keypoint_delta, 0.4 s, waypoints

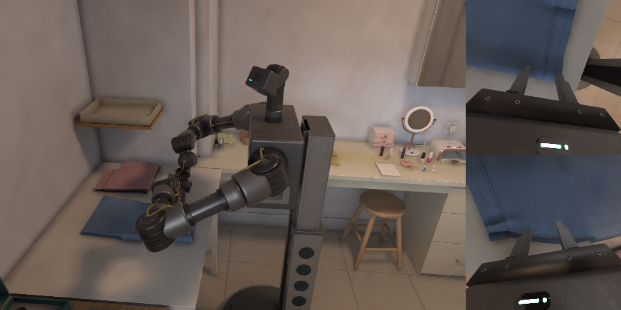R -249 967 1392, -35 89 -28, -93 -36 1, 50. L -185 987 1220, 1 94 35, 100 -1 -1, 50. Base. Camera 1062, 1 46 89, 100 -3 0

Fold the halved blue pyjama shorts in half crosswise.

R521508475576496506567540506 L501521514 B500500500
